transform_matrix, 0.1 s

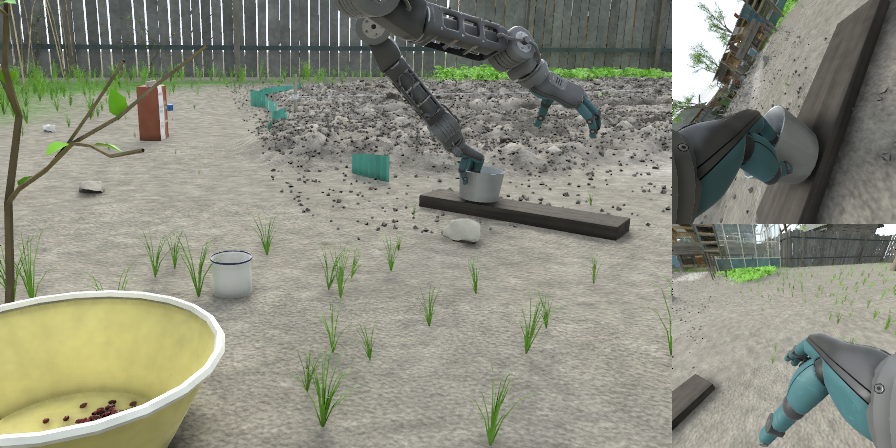R 342 -147 348, 29 47 -83, 84 -54 -1, 96, tips 15 -12 123, 21 106 124, 4 106 125, -13 107 122. L 301 420 109, 2 36 -93, -95 -28 -12, 0, tips 14 -39 123, 20 -51 125, 3 -51 123, -12 -51 121. Base. Camera -276 -1532 509, 8 96 -26, 100 -8 1
right matrix: 0.458 0.839 0.292 0.342 0.697 -0.543 0.468 -0.147 0.552 -0.011 -0.834 0.348; gripper: 0.096; thumb: 0.015 -0.012 0.123; index: 0.021 0.106 0.124; middle: 0.004 0.106 0.125; ring: -0.013 0.107 0.122
left matrix: 0.304 -0.953 0.015 0.301 -0.891 -0.279 0.358 0.420 -0.337 -0.123 -0.933 0.109; gripper: 0.000; thumb: 0.014 -0.039 0.123; index: 0.020 -0.051 0.125; middle: 0.003 -0.051 0.123; ring: -0.012 -0.051 0.121
base: 0.000 0.000 0.000

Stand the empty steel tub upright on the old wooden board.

left matrix: 0.304 -0.952 0.018 0.302 -0.891 -0.278 0.360 0.420 -0.338 -0.125 -0.933 0.105; thumb: 0.015 -0.070 0.107; index: 0.019 -0.034 0.117; middle: 0.005 -0.039 0.116; ring: -0.012 -0.048 0.120
